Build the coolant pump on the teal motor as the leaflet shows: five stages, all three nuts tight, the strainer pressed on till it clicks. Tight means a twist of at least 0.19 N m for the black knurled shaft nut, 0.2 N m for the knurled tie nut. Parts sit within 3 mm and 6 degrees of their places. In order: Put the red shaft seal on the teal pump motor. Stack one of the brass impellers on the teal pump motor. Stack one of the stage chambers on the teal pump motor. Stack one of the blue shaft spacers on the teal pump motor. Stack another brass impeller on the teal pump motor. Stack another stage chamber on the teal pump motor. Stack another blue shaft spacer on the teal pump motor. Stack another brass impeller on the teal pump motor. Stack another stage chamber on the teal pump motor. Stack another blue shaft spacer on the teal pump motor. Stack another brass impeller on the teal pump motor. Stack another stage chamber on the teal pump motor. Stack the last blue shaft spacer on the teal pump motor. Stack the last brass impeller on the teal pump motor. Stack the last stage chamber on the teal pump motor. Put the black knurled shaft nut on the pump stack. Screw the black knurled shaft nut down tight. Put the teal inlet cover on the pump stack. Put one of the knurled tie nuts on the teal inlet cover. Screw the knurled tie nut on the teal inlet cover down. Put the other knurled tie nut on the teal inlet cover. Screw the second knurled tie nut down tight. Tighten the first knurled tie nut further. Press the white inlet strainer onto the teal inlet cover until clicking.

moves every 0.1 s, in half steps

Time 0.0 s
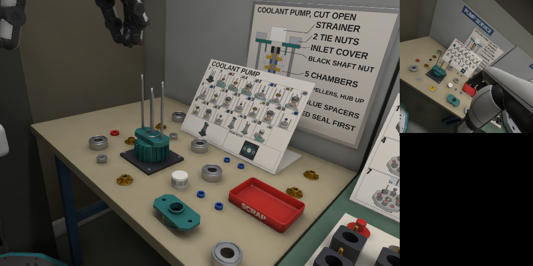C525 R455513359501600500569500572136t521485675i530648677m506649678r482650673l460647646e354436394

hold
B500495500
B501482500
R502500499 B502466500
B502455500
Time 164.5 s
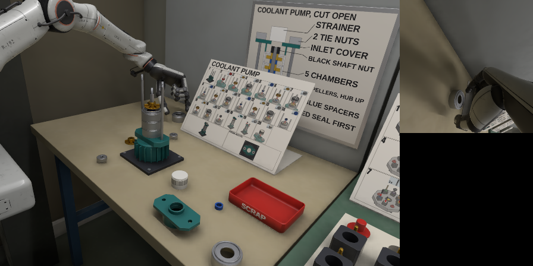C525 R485600530530581449586500550047t522519677i521613678m509562606r486557594l470556585e404511451

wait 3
R503498497
hold
R501498496
hold
hold
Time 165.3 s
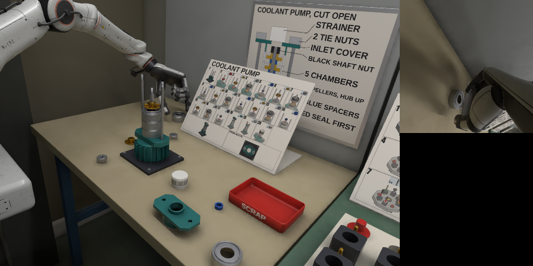C525 R485600530530581449586500550047t522519677i521613678m509562606r486557594l470556585e404511451

R504504501
R505510503
R507520506
R507522506502500499500
R504522501
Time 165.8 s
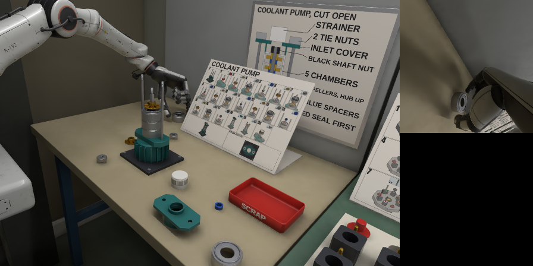C525 R486605532530581449586500550047t522519677i521613678m509562606r486557594l470556585e405515453

R502514499
R501508498
hold
hold
hold
Rt500505500i500495500
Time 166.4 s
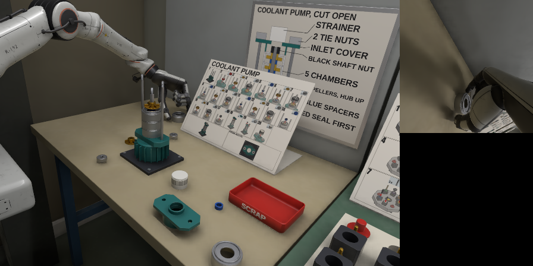C525 R487607532530581450586499550047t522519677i521613678m509562606r486557594l470556585e405516453

hold
Rt500505500i500495500
Rt500505500i500495500
Ri500495500
Rt500500499i500495500
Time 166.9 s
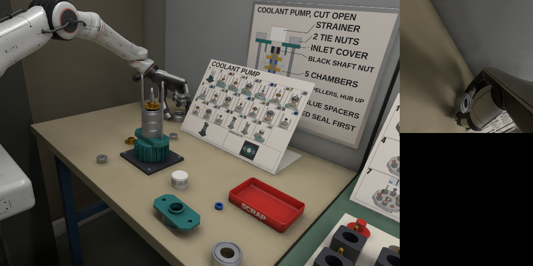C525 R487607532530581450586499550036t522526677i521605678m509562606r486557594l470556585e405516453

Rt500501500i500499500
Rt500507499i500495499m500500498r500500499l500500499
Rt500513498i501489498m500499495r500500496l501500496
Rt501517497i502485497
Rm500500495r500500496l501501496
Rm500500495r500500496l501501496
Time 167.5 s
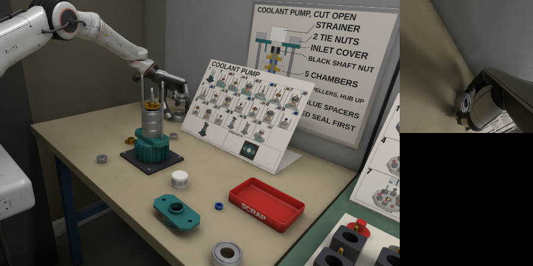C525 R487607532530581450586499550033t522528676i522603678m509561600r486557589l470556581e405516453

Rm500500496r500500496
Rm500500496r500501496l500501497
Rm500500496r500501496l500501497
R499488498m500500496r499501496l500501497
R499474496m500501496r499501497l500501497
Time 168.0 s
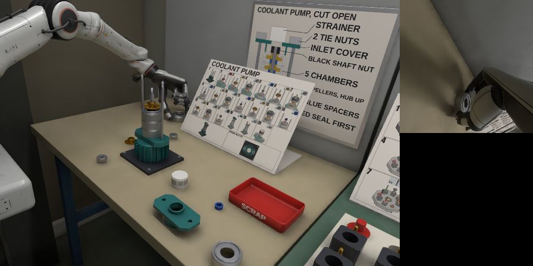C525 R487607532530581450586499550033t522528676i522603678m509562593r486558583l470558575e405516453

R499458489
R497446481m500502498r500502498l500501498
R495438465500504500500
R490434446500508500500
R487432430499510502500m500500499r499502499
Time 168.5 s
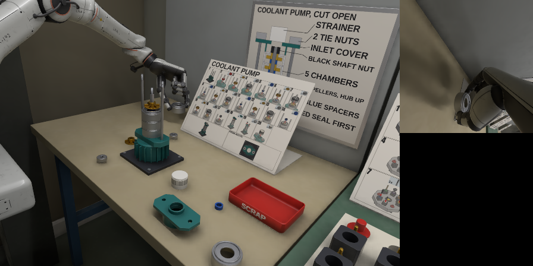C525 R485593525529581450587498548034t522528676i522603678m509564590r486560580l469559572e403502447

R486426420499510502500
R487426418498512501500
R486426420498512501500
R484426419498510501500
R485424417498510501500
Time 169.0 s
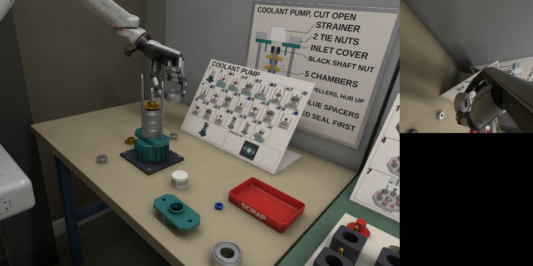C525 R481574503525582448591498541034t522528676i522603678m509564589r485561580l469559572e398482430

R487424418498512501500
R487426418498512501500
R487426418498512501500
R486426420498512501500
R486426420498512501500
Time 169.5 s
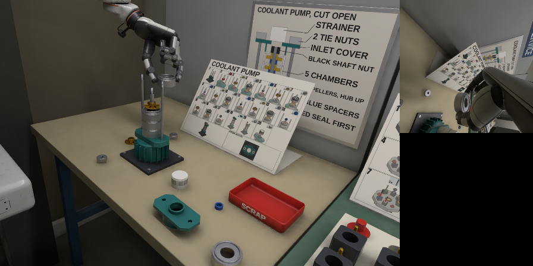C525 R477554481519582446595499532034t522528676i522603678m509564589r485561580l469559572e392469412

R485426417496510501500
R484424419496510501500
R486424420498512499500
R487440416498512499500
R485466407498512501500
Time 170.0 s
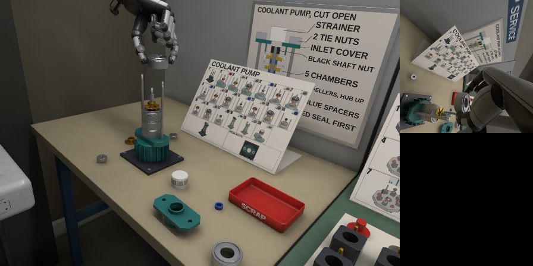C525 R473536459515582445597498523034t522528676i522603678m509564589r485561580l469559572e384462394

R486506422498510501500
R491550454498506501500
R496568482496504501500
R501554496
R500532500
